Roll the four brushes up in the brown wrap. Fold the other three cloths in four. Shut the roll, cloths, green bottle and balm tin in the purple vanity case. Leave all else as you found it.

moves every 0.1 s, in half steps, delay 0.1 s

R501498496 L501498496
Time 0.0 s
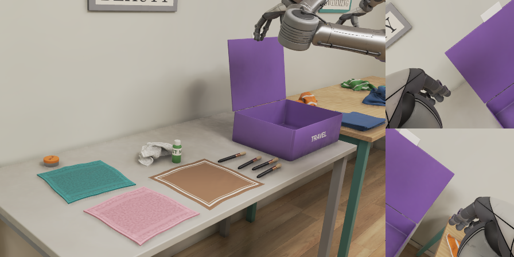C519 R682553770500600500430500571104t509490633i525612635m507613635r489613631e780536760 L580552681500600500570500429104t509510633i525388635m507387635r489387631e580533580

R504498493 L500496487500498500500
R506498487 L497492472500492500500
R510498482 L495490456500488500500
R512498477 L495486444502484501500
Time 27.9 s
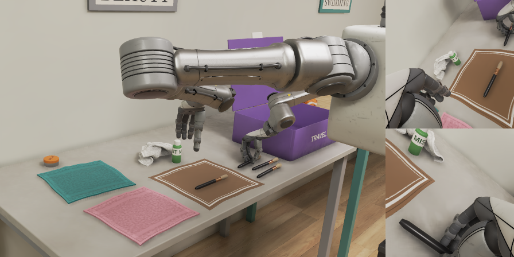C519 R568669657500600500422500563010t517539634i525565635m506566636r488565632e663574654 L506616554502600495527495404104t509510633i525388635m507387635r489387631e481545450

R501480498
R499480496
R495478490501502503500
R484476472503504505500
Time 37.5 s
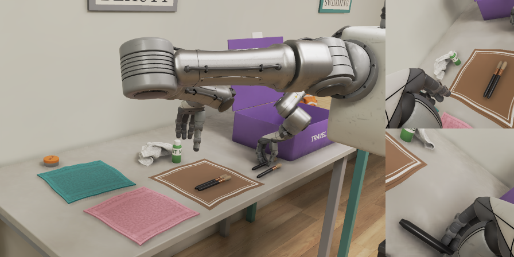C519 R583671655500600500428500570012t517539633i525566635m506567635r489566632e646549659 L506616554502600495527495404104t509510633i525388635m507387635r489387631e481545450

Rt500504499i500497500m500498500r500498499
Rt500504499r500498499
Rt500505499r500498499
Rt500505498i499497499m500498499r500499500
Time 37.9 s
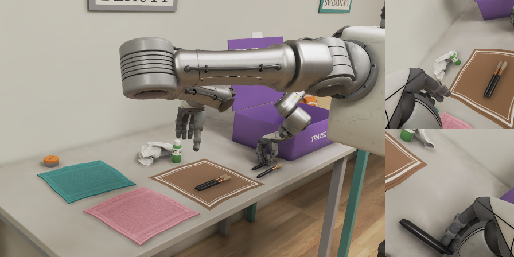C519 R583670655500600500428500570011t517539633i525565635m506566635r489565632e646548659 L506616554502600495527495404104t509510633i525388635m507387635r489387631e481545450

Rt500506498
Rt500506498
Rt500505499m500499500
Rt500505499r500498499
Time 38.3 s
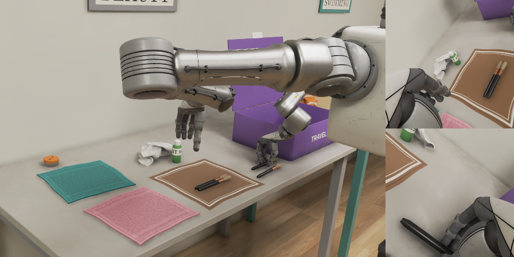C519 R583671655500600500428500570010t517539633i524565635m506566635r489565632e646549659 L506616554502600495527495404104t509510633i525388635m507387635r489387631e481545450

hold
hold
R503496499
R503490499t500506498r500499500
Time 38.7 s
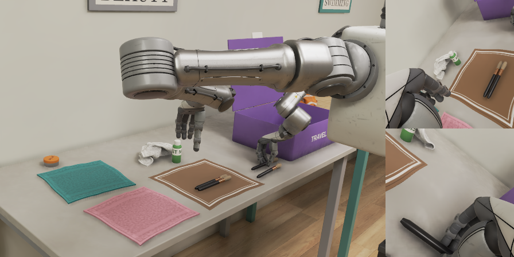C519 R583670655500600500428500570011t517539633i524565635m506566635r489564631e646548659 L506616554502600495527495404104t509510633i525388635m507387635r489387631e481545450

R500486500
R500484500
R503482499
R503480497
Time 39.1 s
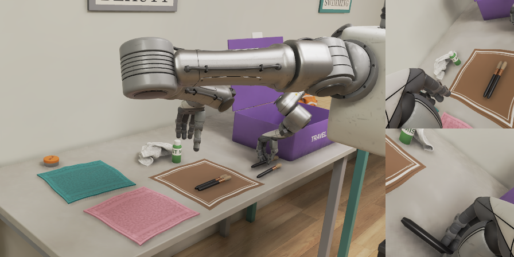C519 R583667655500600500428500570010t517539633i524566635m506566635r489565632e647546660 L506616554502600495527495404104t509510633i525388635m507387635r489387631e481545450

R497480495
R490480486501500503500
R476480469505500504500
R465478453506502506500e468510496
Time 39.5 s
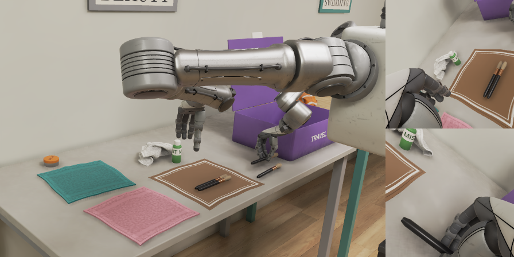C519 R580663652499600502428498570010t517539633i524566635m506566635r489565632e646545660 L506616554502600495527495404104t509510633i525388635m507387635r489387631e481545450

R449478437508502509500e448518492
R438478425510502509500
R434480418510502509500t500506498
R433482415510502509500t500506498e411530475
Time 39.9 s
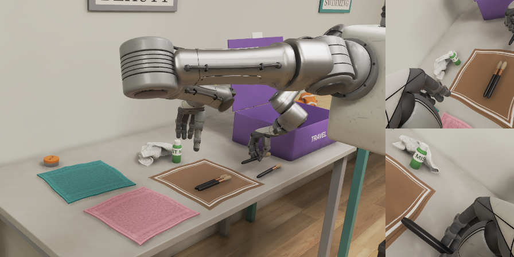C519 R568659637493599508430489570010t517539633i524566635m506566635r489565632e634549657 L506616554502600495527495404104t509510633i525388635m507387635r489387631e481545450

R436488418511500512500t500506498e378508460
R437492423511500512500t500505498i500496499m500498499e367500448
R439498423511500512500t500505498e375510438
R438504419513500511500t500506498e386526431
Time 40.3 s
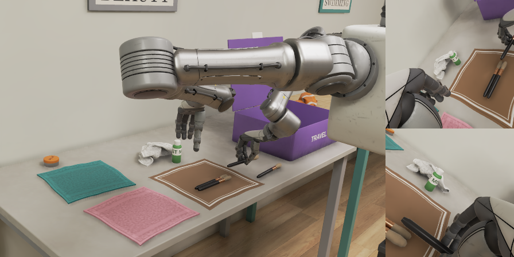C519 R551658619483597517432477569010t517539633i524565635m506565635r489565632e609551648 L506616554502600495527495404104t509510633i525388635m507387635r489387631e481545450

R437508416513500513500t500506499m500499500e394534424
R437512416513500513500t500506499e403540416
R443514425513500513500t500506499e419538419
R451516436511500512500t500506498m500498499e436534426
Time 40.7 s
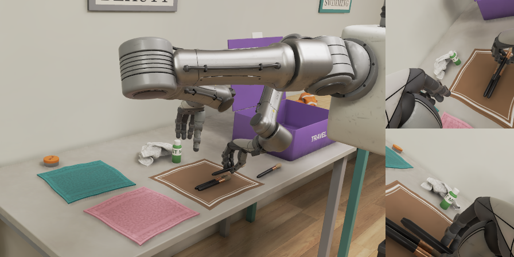C519 R539660605476594525434466567010t517539633i525565635m506566635r489565632e589559631 L506616554502600495527495404104t509510633i525388635m507387635r489387631e481545450

R470516457t500507498e458526447
R485514476503500503500t500507498e477518467
R496516492t500507498e487510481
R501518498t500507498e492512485
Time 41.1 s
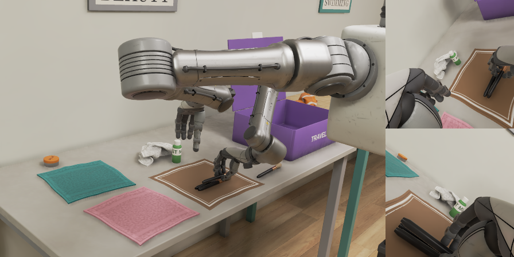C519 R534664599473592528435461566010t517539633i525566635m507565635r489565632e582563623 L506616554502600495527495404104t509510633i525388635m507387635r489387631e481545450

R502518501t500507498e495510490
R504516501t500507498e495508490
R504512499t500507498e495508490
R503508499t500507498e498508493
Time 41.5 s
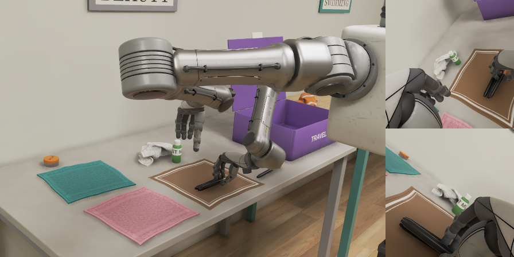C519 R534667599473592528435461566010t517539633i525566635m507565635r489565632e581565620 L506616554502600495527495404104t509510633i525388635m507387635r489387631e481545450

R502506501t500507498e499506496
Rt500507498m500498500
Rt500507498
Rt500507498
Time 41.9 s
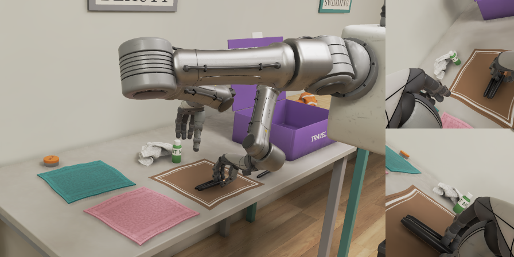C519 R534668599473592528435461566010t517539633i525566635m507565635r489565632e581565620 L506616554502600495527495404104t509510633i525388635m507387635r489387631e481545450

Rt500507498
Rt500507498
Rt500507498m500498499
Rt500507498
Rt500507498
Rt500507497
Rt500505498i500497499
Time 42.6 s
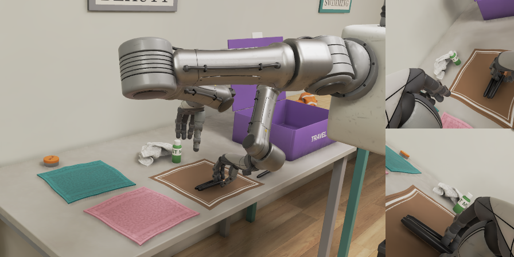C519 R534668599473592528435461566010t517539633i525566635m507565635r489565632e581565620 L506616554502600495527495404104t509510633i525388635m507387635r489387631e481545450

Rt500502500i500499500m500499500r500499500
Rt500499500i500501500m500501500r500501500
Rt500499500
Rt500499500i500502500m500502500r500502500
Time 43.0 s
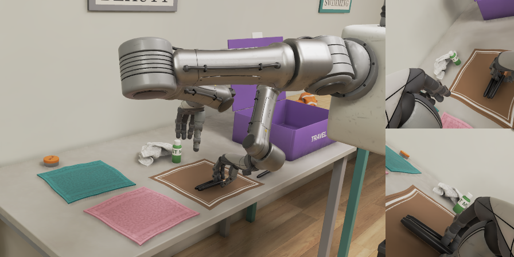C519 R534668599473592528435461566012t517538634i525566635m507566635r489565632e581565620 L506616554502600495527495404104t509510633i525388635m507387635r489387631e481545450

Rt500499500i500502500m500502500r500502500
Rt500499500i500502500m500502500r500502500
Rt499497500r500504500
Rt499496500m500501500
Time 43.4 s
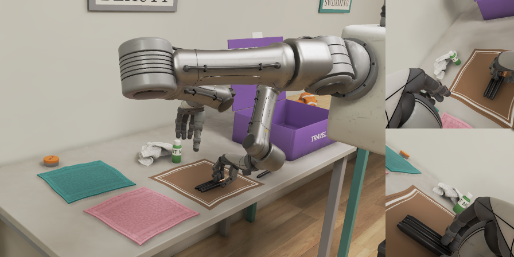C519 R534668599473592528435461566016t516537634i525569635m507568635r489567632e581565620 L506616554502600495527495404104t509510633i525388635m507387635r489387631e481545450

Rt499495501i500502501m500502500r500503500
hold
Ri500501500
Rt500499500m500501500
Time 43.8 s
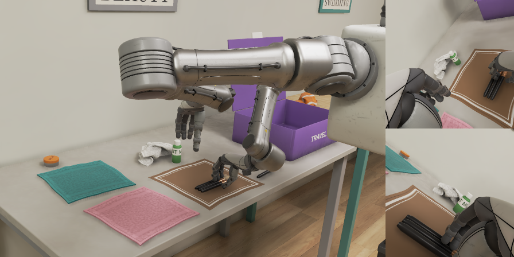C519 R534668599473592528435461566024t515530634i525571636m507571635r489571632e581565620 L506616554502600495527495404104t509510633i525388635m507387635r489387631e481545450

Rt500498500i500501500m500501500r500501500
Rm500501500
Ri500501500
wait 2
R504486499
R506476500
R506468500
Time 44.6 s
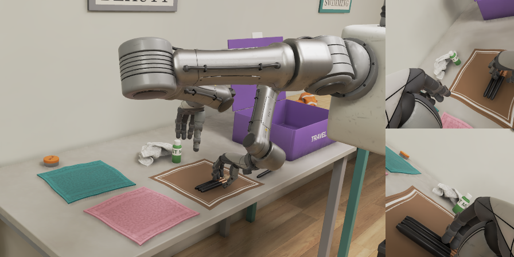C519 R534666599473592528435462566026t515530634i525571635m507571635r489572632e581563621 L506616554502600495527495404104t509510633i525388635m507387635r489387631e481545450

R511468499
R513472504
R522478511498500499500
R539480529496498494500
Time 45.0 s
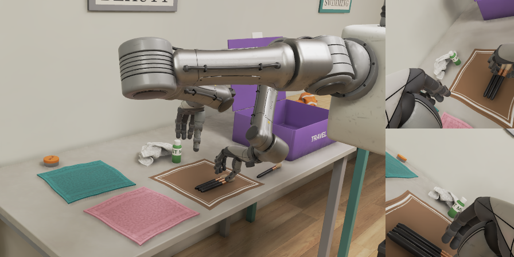C519 R537660599473592527435462566026t515530634i525571635m507571635r489572632e581558623 L506616554502600495527495404104t509510633i525388635m507387635r489387631e481545450

R554482547492496491500
R568486562489496490500
R575486568487496487500
R576488569488496486500
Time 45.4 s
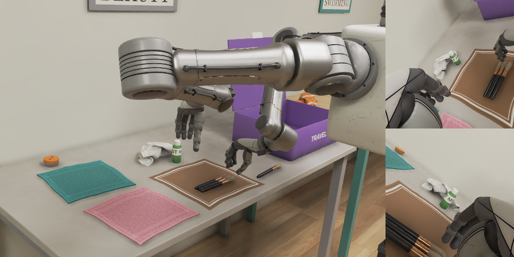C519 R550657611479596520431472566026t515530634i525571635m507571635r489572632e591548635 L506616554502600495527495404104t509510633i525388635m507387635r489387631e481545450

R572492563487498487500
R558496548490498491500e529452522
R544502533492498491500e470444476
R536504524494498492500e389430396
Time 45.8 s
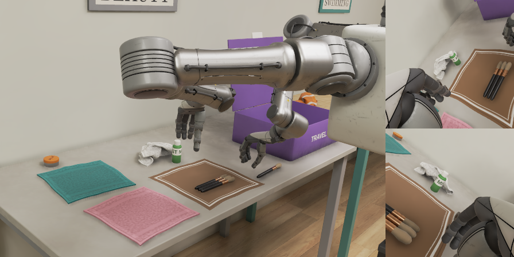C519 R563657621486598511427482566026t515530634i525571635m507571635r489572632e596538640 L506616554502600495527495404104t509510633i525388635m507387635r489387631e481545450

R531500527497500491500e382442378
R520494523e431466421
R510496509501502496500
hold
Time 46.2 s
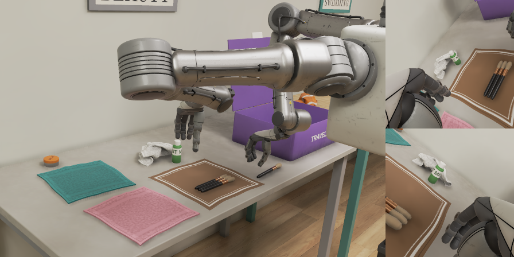C519 R567657625490599510427487567026t515530634i525571635m507571635r489572632e581529624 L505616553502600495527495404104t509510633i525388635m507387635r489387631e481545450

hold
hold
R501498498
hold
